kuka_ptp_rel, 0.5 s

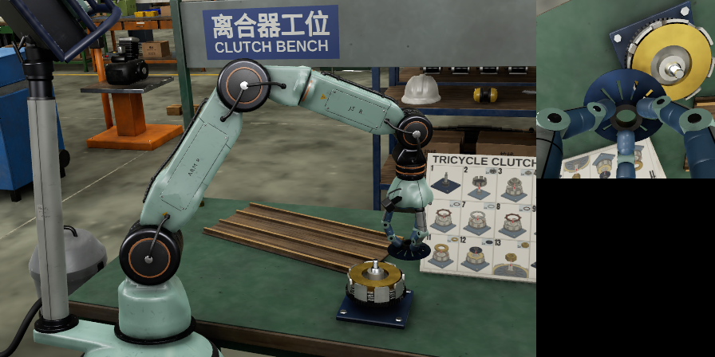R joints 65 24 87 10 65 -109, 226 -471 172, 0 1 -100, 77 64 0, 26, tips 0 -20 147, 18 10 147, -19 11 146. Torso joints 205. Base. Camera -990 -648 772, 87 35 -34, 35 -93 -7

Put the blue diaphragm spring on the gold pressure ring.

PTP_REL {A1 0.00, A2 0.08, A3 -0.09, A4 0.00, A5 0.03, A6 0.00}
GRIP(11.2)
SET_index({index_x -1.7, index_y 1.5, index_z 0.0})
SET_middle({middle_x -0.7, middle_y -1.8, middle_z 0.0})
SET_base({forward 0.0, left 19.0, turn_left 0.00})
